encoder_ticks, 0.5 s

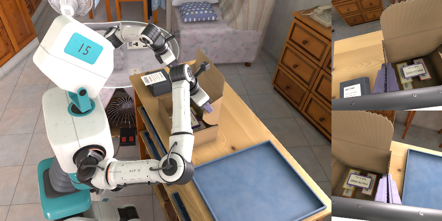R joints 119 37 -78 95 -90 98 54, 529 -156 1065, 53 5 -85, 10 -100 0, 2. L joints 116 26 -74 91 -94 101 60, 528 90 1065, 53 -5 -85, -9 -100 0, 2. Torso joints 193. Base. Camera 66 -832 1856, 27 65 -71, 92 -38 0
3406,2465,1158,3134,1028,3160,2663,2,3369,2339,1209,3089,979,3199,2734,2,193,0,0,2048

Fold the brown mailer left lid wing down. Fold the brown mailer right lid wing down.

3413,2475,1138,3293,980,3167,2898,4,3418,2342,1132,3234,970,3178,2975,4,193,0,0,2048
